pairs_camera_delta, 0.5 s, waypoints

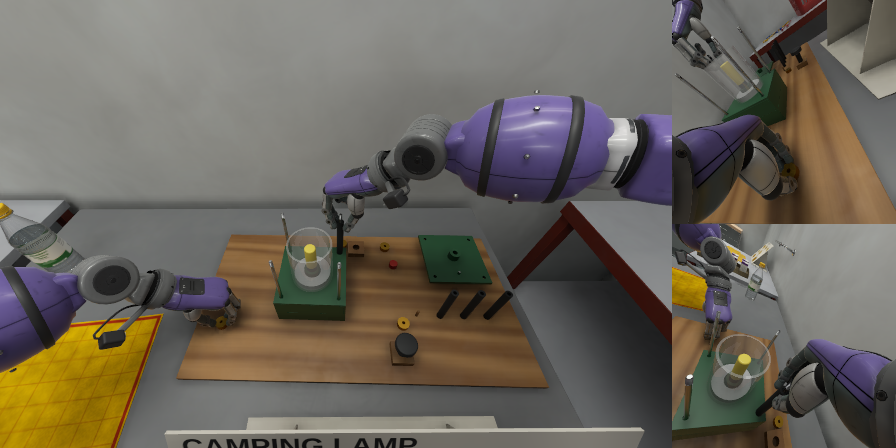R 10 -2 519, -6 69 72, -86 -40 31, 9, tips 15 34 125, 24 58 126, 6 57 125, -10 41 63. L -236 197 545, 0 68 73, -94 25 -23, 15, tips 15 -27 125, 24 -59 125, 7 -56 126, -10 -43 56. Base. Head 0 47. Camera 1288, 0 -68 -73

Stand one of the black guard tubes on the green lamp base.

R: position x=+0 y=+0 z=+0 grip=+23 thumb thumb_x=+0 thumb_y=-12 thumb_z=+0 index index_x=+0 index_y=+12 index_z=+0 middle middle_x=+0 middle_y=+13 middle_z=+0 ring ring_x=+0 ring_y=-1 ring_z=+1 | L: position x=+0 y=+0 z=+0 rotation rx=+0.0 ry=-0.4 rz=-0.1 grip=-14 thumb thumb_x=+3 thumb_y=-20 thumb_z=-6 index index_x=-3 index_y=+11 index_z=-4 middle middle_x=-1 middle_y=+7 middle_z=-3 ring ring_x=+0 ring_y=+0 ring_z=+0 | base forward=+0 left=+0 turn_left=+0.0
